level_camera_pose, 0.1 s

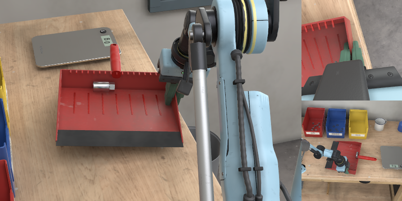R 42 616 898, -20 94 26, 98 18 12, 7. Camera 656, 0 57 82, 100 1 0
R510654475480594526598518512007

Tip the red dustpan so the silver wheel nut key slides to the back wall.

R511653475468591525595530511000
